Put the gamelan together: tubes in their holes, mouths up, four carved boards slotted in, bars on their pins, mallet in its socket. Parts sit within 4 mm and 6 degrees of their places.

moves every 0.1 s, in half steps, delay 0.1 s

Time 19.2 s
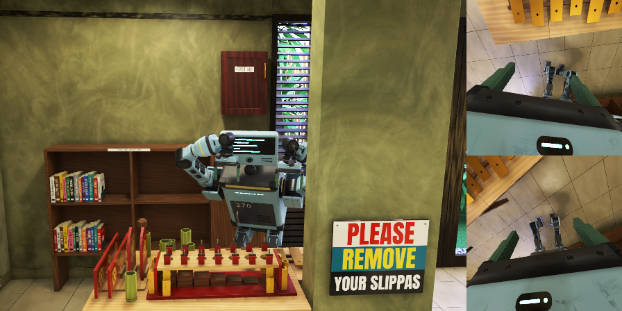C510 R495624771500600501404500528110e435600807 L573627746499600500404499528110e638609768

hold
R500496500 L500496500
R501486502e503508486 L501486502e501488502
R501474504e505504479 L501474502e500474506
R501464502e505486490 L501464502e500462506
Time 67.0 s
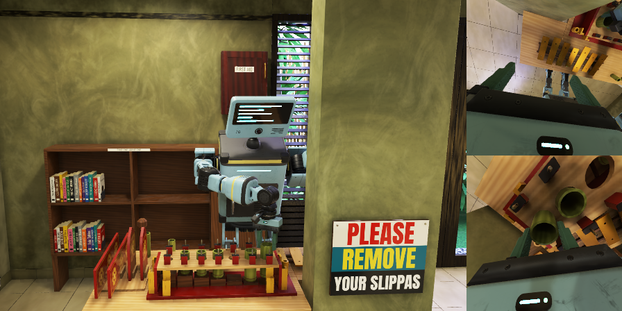C510 R538668641500600501410500544053e476605686 L600581687499600499400499493110e649563734

R500512500
hold
R500496500
R500476500
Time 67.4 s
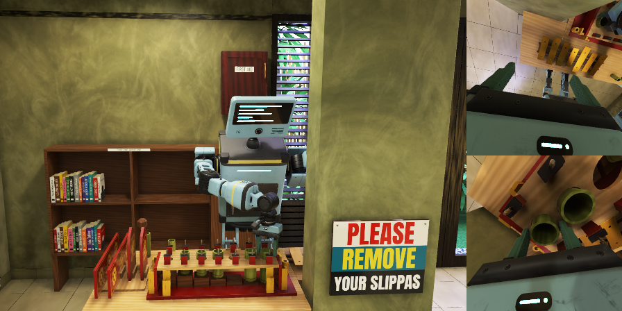C510 R538669641500600501410500544058e477606686 L600581687499600499400499493110e649563734

R498452501
R489424504
R475412512
R444434528
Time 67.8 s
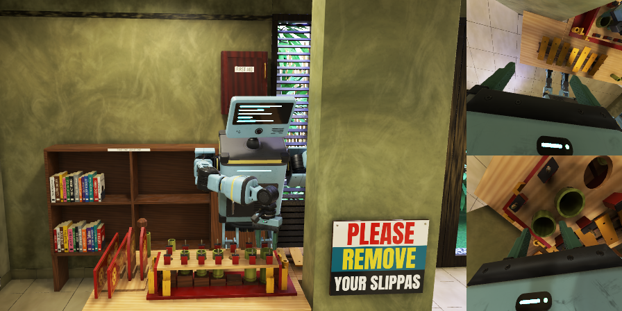C510 R536657641500600501410500544058e472598686 L600581687499600499400499493110e649563734

R415470541500500500510e387470503
R400496547
R399506550
R399512550502500499500
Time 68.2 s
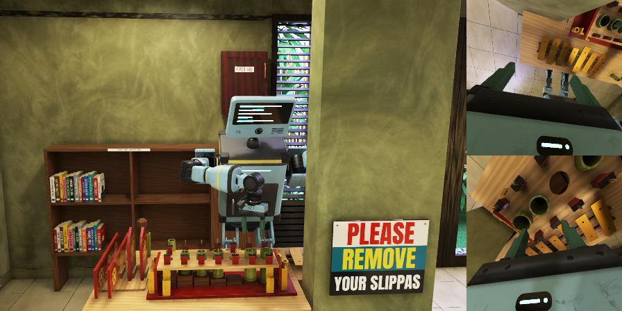C510 R518651650500600500410500544068e448594688 L600581687499600499400499493110e649563734

R399512550
R397514550
R397514550
R397512550e403504554
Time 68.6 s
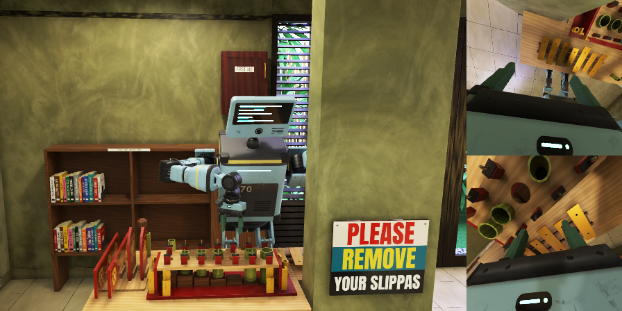C510 R493653662501600500410501544068e424596697 L600581687499600499400499493110e649563734

R399512550e408502561
R399510550
R397510550
R396508548
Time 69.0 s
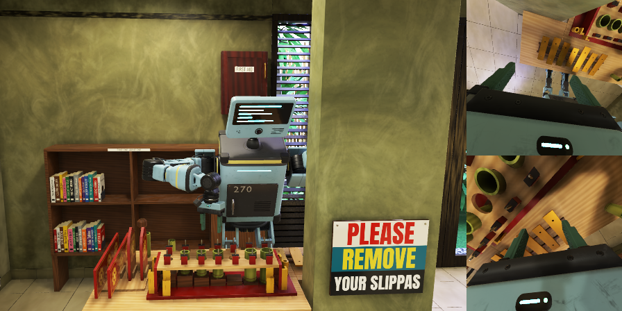C510 R474655672501600500410501544068e404597712 L600581687499600499400499493110e649563734

R399512550
R401510549
R399510550
R399510550
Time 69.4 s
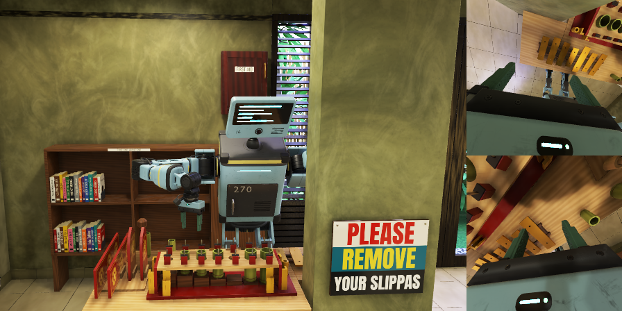C510 R452658683501600500410501544068e390601733 L600581687499600499400499493110e649563734

R399510550
R397510550
R397510550
R399510550
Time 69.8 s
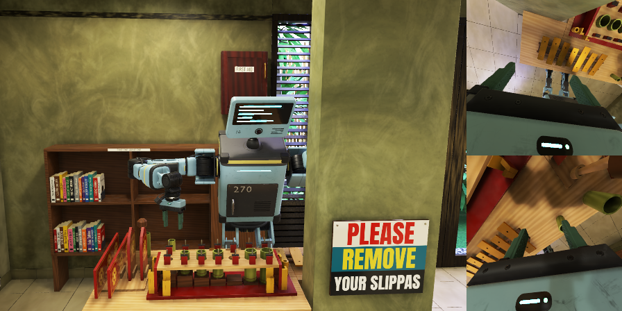C510 R430660694501600500410501544068e382604758 L600581687499600499400499493110e649563734

R399510550e494516601 Le499500498
R399512550e501518596
R403518548e505516586
R427524539
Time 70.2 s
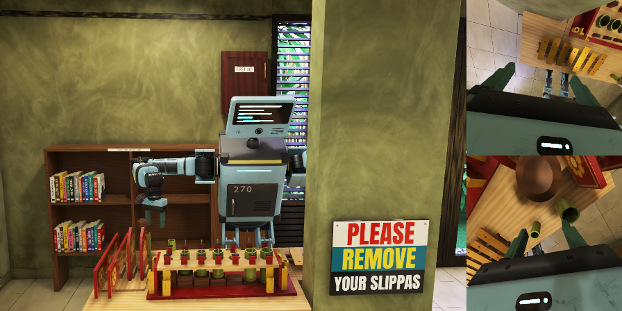C510 R409662704502600500410502544068e382608779 L600581687499600499400499493110e649564734

R454526524501500502500
R478518509
hold
hold
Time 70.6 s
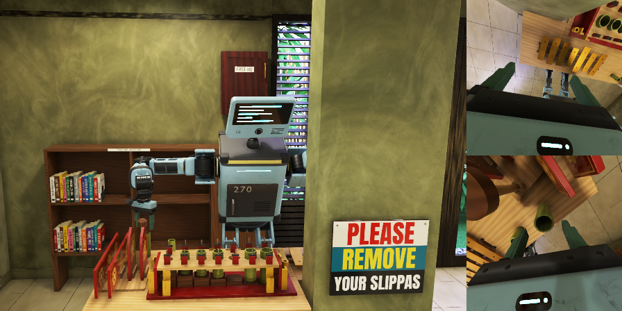C510 R400667709501600500410501544068e383608784 L600581687499600499400499493110e649564734

R500500500
R500504500
R503520501
R504538500
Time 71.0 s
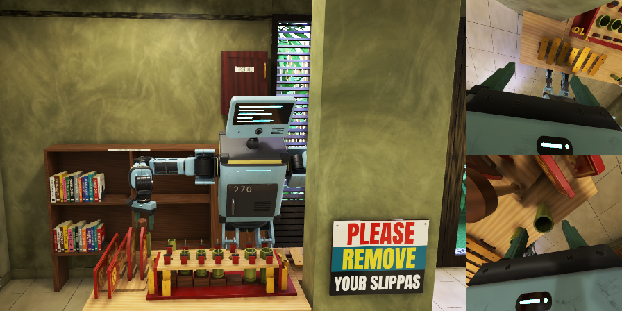C510 R400669709501600500410501544068e383608783 L600581687499600499400499493110e649564734

R503548501
R500546500
R500528500
hold
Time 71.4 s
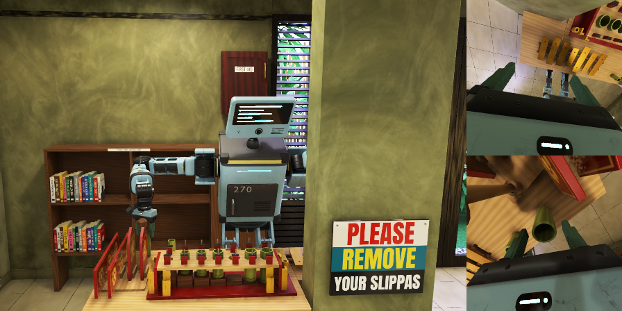C510 R401677709501600500410501544068e382607782 L600581687499600499400499493110e649564734

hold
R500500500500500500466
hold
hold
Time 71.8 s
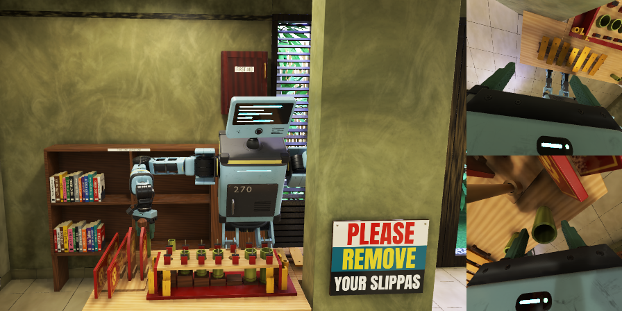C510 R401677709501600500410501544045e382607782 L600581687499600499400499493110e649564734

hold
hold
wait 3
R503476497e499508503
R510452492
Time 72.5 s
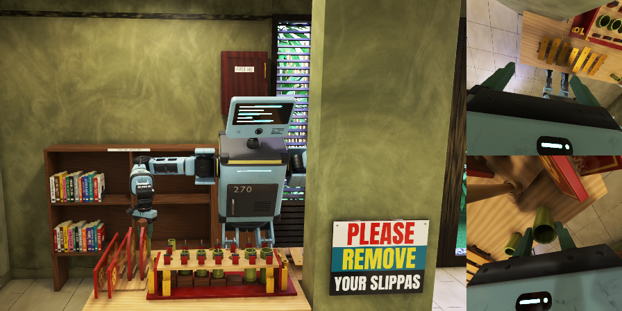C510 R401676709501600500410501544045e382608782 L600581687499600499400499493110e649564734

R533438479
R558434463500500500500
R575440450
R581452443
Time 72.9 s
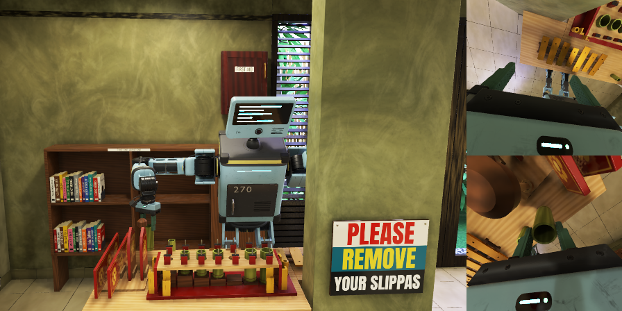C510 R409664703501600500410501544045e381606772 L600581687499600499400499493110e649564734

R583460442
R585460444
R585460444
R585460442e522474402
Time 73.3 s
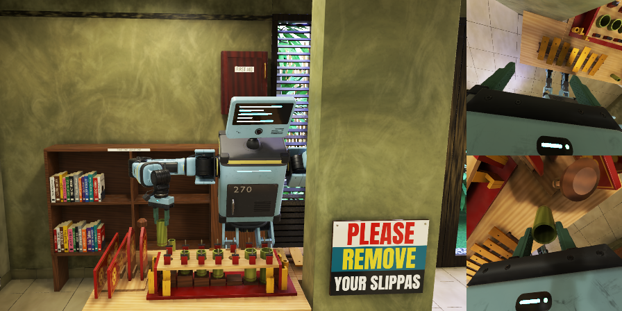C510 R430653689500600501410500544045e383603750 L600581687499600499400499493110e649564734

R584460444499500498500e529468403
R584460444e538468408
R584462444e546474407
R585460444e552472413
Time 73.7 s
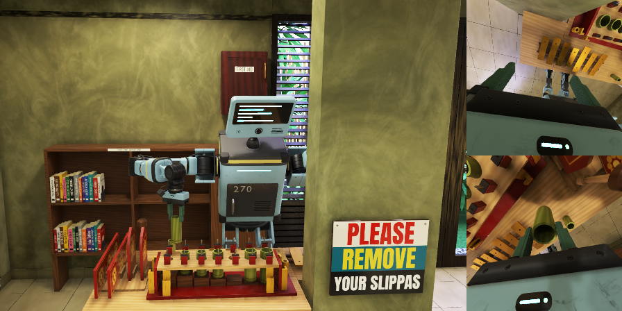C510 R445646679501600501410501544045e392596730 L600581687499600499400499493110e649563734

R584460444e556472418
R584458444e564470422
R584460444e570472426
R584462444e571474434
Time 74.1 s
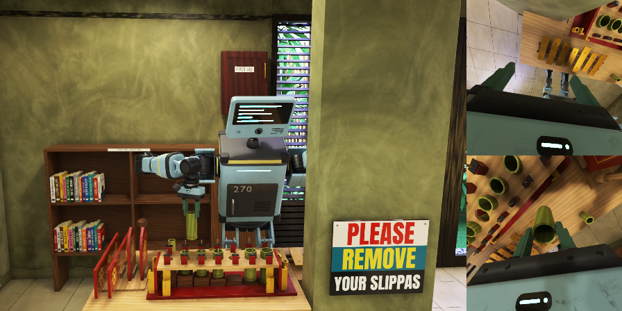C510 R464637666501600501410500544045e406590712 L600581687499600499400499493110e649564734

R584460444e579472438
R584458444e582470445
R584462444
R584462444
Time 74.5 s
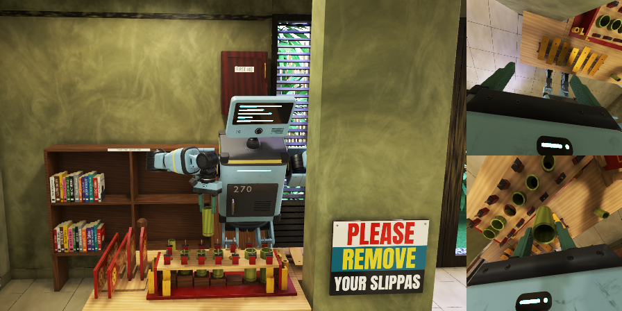C510 R482628654501600501410500544045e424584699 L600581687499600499400499493110e649563734

R584462444
R582472447
R570508454
R556546461
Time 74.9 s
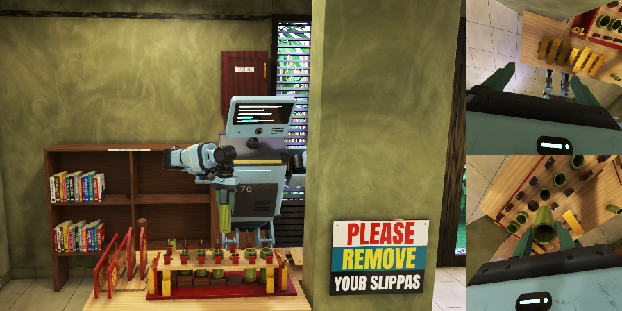C510 R500622642501600501410500544045e444582691 L600581687499600499400499493110e649563734

R528582478
R508598493
R496586501
R498562501500500500500e493520498
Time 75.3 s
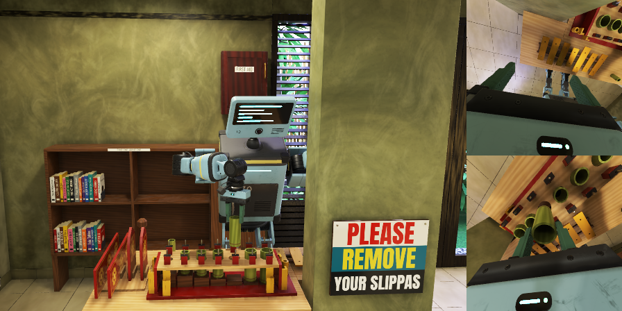C510 R505641638501600501410501544045e447591689 L600581686499600499400499493110e649564734

R500532500e499510498
Re498504501
hold
hold
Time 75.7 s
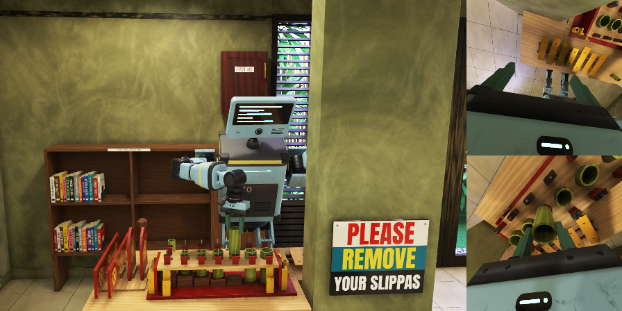C510 R505645638501600501410501544045e446592689 L600581687499600499400499493110e649563734

hold
hold
R500506500
R498512501
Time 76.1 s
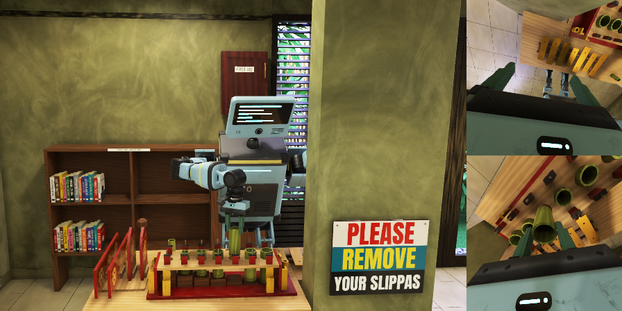C510 R505646638501600501410500544045e446592688 L600581687499600499400499493110e649564734

R498518501
R500520500
R500518500
R500514500
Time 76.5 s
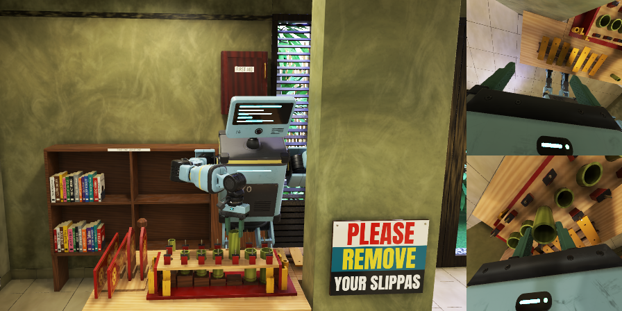C510 R505650639501600501410500544045e446594688 L600581687499600499400499493110e649564734

hold
hold
hold
R500520500
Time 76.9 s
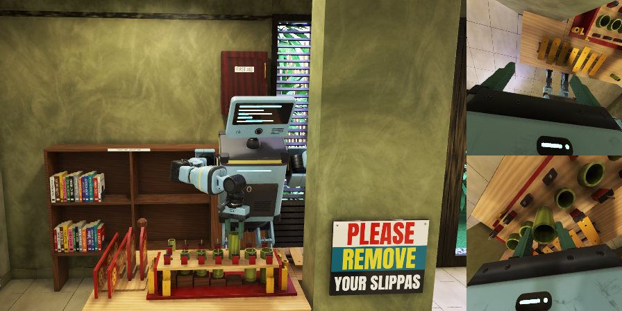C510 R505650639501600501410500544045e446595688 L600581687499600499400499493110e649564734

R500542500
R500562500
R500566500
R500564500
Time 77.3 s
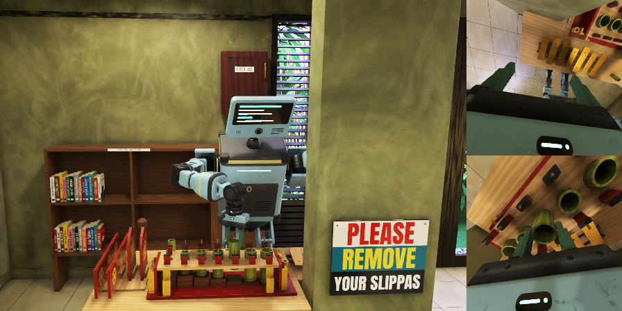C510 R505664639501600501410500544045e446601688 L600581686499600499400499493110e649564734

R500550500500500500510
R500528500500500500507
hold
hold
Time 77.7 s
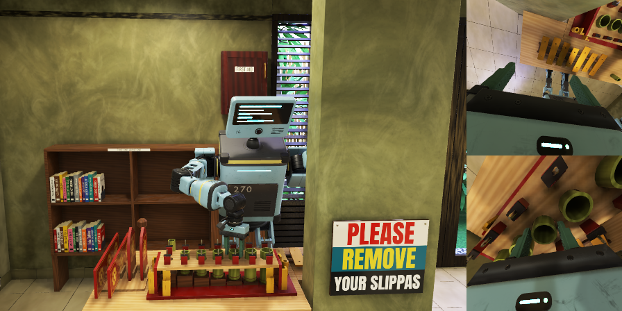C510 R505669638501600501410500544052e446604688 L600581687499600499400499493110e649564734

R500496500
R500476500
R500452500
R499424503
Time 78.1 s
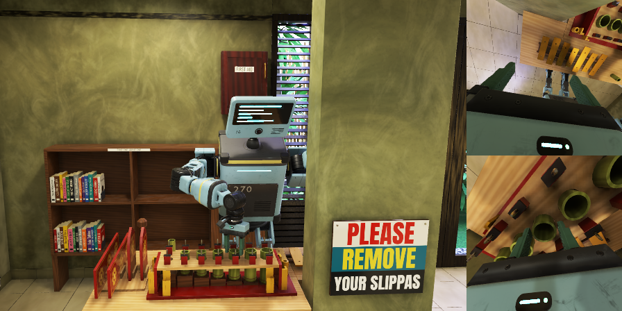C510 R505662639501600501410500544052e446602688 L600581686499600499400499493110e649564734

R491412510
R465430533e453458516
R441466557500500500504e417472530
R428496568
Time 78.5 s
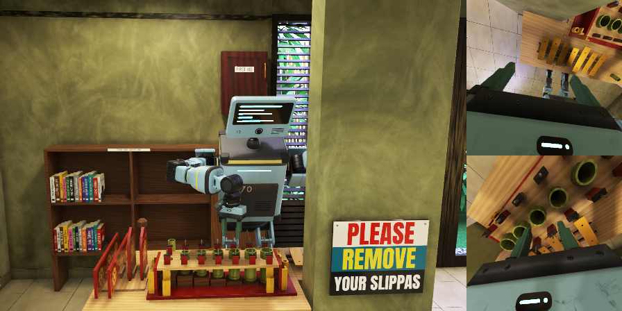C510 R498650645501600501410500544055e436594691 L600581687499600499400499493110e649563734

R425514572
R425522572
R425522574
R425522574
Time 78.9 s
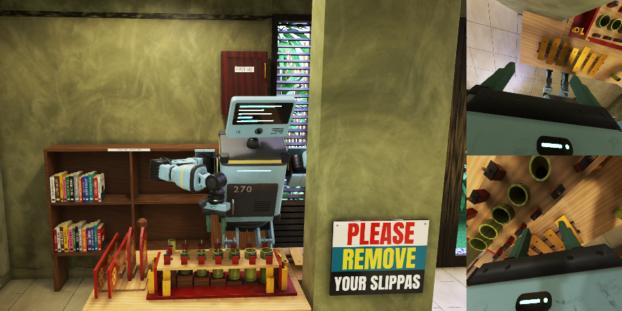C510 R482653661501600500410501544056e416596702 L600581686499600499400499493110e649564734

R425522572
R425522572e426510569
R425522574e429506577
R427520571
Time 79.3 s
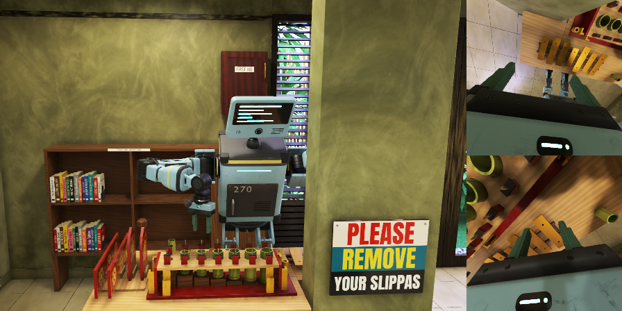C510 R466658677501600500410501544056e400598717 L600581687499600499400499493110e649564734

R425520572
R425522572
R425520572
R425522574
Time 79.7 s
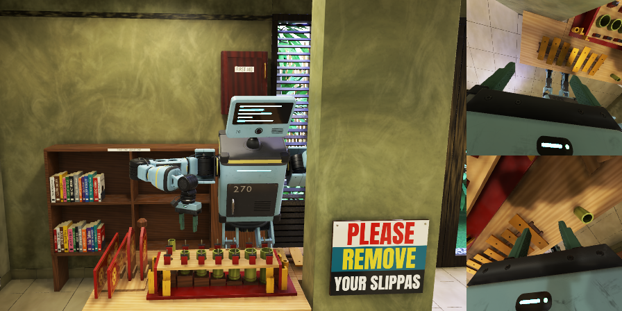C510 R448663695501600500410501544056e387602738 L600581686499600499400499493110e649563734

R425524574
R428532568
R435542564
R453546544
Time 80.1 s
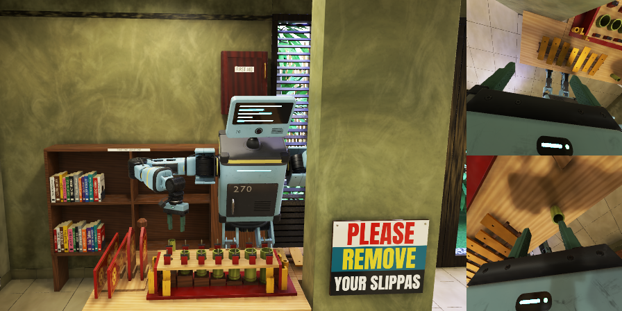C510 R435670707501600500410501544056e382605763 L600581687499600499400499493110e649563734

R475546525
R490528508
R498510501
hold
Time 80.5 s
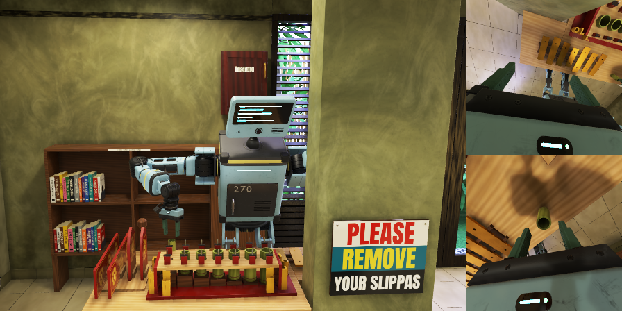C510 R431676710501600501410501544056e381606767 L600581686499600499400499493110e649563734

hold
R500520500
R500540500
R500548500
